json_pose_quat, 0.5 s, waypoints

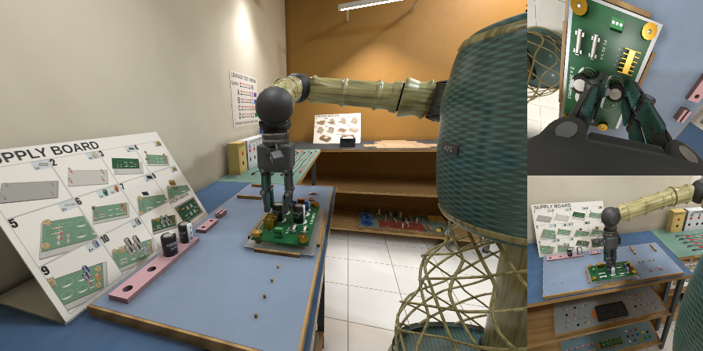R 637 69 85, 0 0 -100, 97 -25 0, 33. Base. Camera 627 648 300, 7 -97 -24, -100 -6 -5
{"arm": {"position": [0.637, 0.069, 0.085], "rotation": [0.001, 0.792, 0.611, 0.001], "gripper": 0.033}, "base": [0.000, 0.000, 0.000]}

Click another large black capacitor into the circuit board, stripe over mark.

{"arm": {"position": [0.685, 0.098, 0.131], "rotation": [0.000, 0.683, 0.730, 0.002], "gripper": 0.042}}
